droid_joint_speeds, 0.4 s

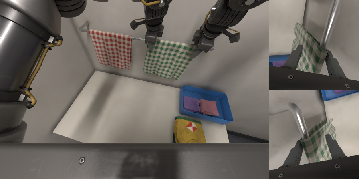R joints 133 35 -125 112 -68 3 88, 572 -306 453, 41 -12 -91, -87 25 -42, 54. L joints 120 -14 -114 65 -63 16 68, 632 -94 452, 41 -11 -91, 87 -25 43, 54. Torso joints 855. Base. Head 0 56. Camera 121 0 759, 56 0 -83, 0 -100 0

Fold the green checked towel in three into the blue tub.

[-0.05, 0.00, -0.01, -0.01, 0.02, -0.04, 0.00, 0.51, -0.04, 0.00, -0.01, 0.00, 0.02, -0.03, 0.00, 0.51, 0.000, 0.000, 0.000, 0.000, 0.00, 0.00]
